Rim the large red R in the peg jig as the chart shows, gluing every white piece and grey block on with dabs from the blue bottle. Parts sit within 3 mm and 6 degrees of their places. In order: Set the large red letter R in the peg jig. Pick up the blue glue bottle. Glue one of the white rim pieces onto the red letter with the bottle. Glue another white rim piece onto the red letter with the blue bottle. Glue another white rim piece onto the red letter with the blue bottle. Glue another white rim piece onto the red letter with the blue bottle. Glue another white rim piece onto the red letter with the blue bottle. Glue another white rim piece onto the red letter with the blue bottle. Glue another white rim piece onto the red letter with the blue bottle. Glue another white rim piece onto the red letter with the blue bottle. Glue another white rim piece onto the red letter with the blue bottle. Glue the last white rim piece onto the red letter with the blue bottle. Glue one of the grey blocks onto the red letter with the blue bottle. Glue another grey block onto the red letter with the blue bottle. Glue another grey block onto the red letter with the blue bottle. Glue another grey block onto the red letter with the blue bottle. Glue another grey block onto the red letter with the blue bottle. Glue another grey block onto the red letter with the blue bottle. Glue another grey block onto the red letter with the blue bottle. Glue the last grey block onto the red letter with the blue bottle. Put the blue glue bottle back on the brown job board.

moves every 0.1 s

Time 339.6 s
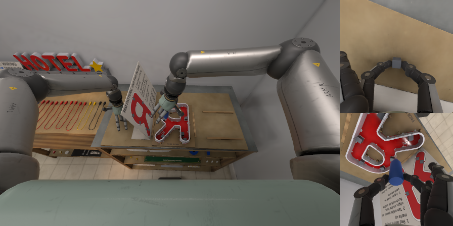C555 R498628347482596519428500431029t500476644i523577645m500522647r477578645e580543321 L419674362490599498479500598018t500519645i523398629m500484647r477401632e398557311 E500555

R532502560e511499497 Lt500499500i500501501m500502499r500497497
R529501557e505502499 Li500502502r500498498
R524501545e498503501
R517501530e497502501 L500497498t500499499i500501501
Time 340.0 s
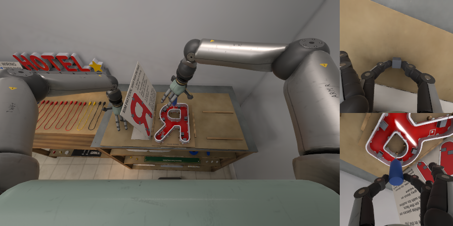C555 R510629371481597518428499431029t500476644i523577645m500522647r477578645e583543319 L419674361490599498479500598018t500519645i523399631m500484647r477402633e397557310 E500555

R508499513e496499501 L500485498
R503499503e496499501 L501472498
Re497502501 L501460499
L501452498
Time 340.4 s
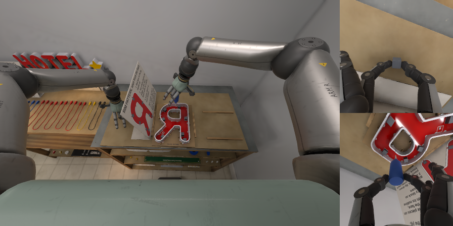C555 R512629375482596519428500431029t500476644i523577645m500522647r477578645e583542319 L419664361490599498479500598018t500519645i523399631m500484647r477402634e394551309 E500555

L501445499500502500500
L501442499499504500500e496468494
L500438498499505500500e498465493
L500436498499505500500
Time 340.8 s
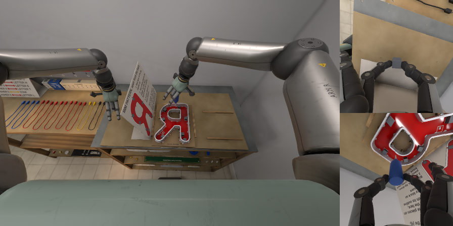C555 R512629375482596519428500431029t500476644i523577645m500522647r477578645e583543319 L419638361490600498484500599018t500519645i523399631m500484647r477402634e390536304 E500555

L500433498499506500500e503461491
L503432497499507500500e510453491
L512435493499508500500e514454491
L523440489500509500500e518455490
